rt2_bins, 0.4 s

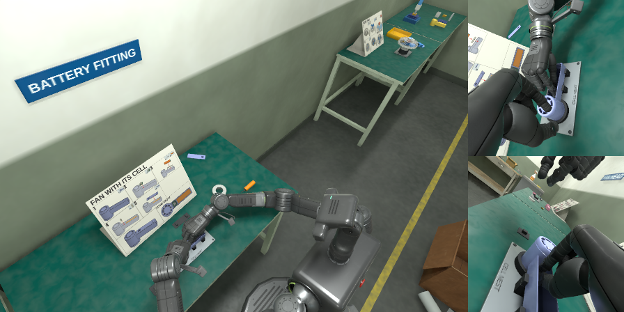R 512 238 48, 0 54 -84, -1 84 54, 0, tips 14 40 124, 17 50 125, 6 44 68, -10 41 61, -21 40 55. L 436 317 160, 0 0 -100, -58 82 0, 6, tips 14 -31 125, 15 -62 125, 7 -44 74, -10 -40 66, -21 -39 59. Base. Camera 94 526 1177, 42 -52 -74, -72 -69 8

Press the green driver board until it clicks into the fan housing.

0 128 128 126 128 128 128 254 129 134 126 129 122 125 128 129 126 128 129 126 128 129 126 128 128 128 128 128 128 236 128 128 128 128 128 128 128 128 128 128 128 128 128 128 128 128 128 128
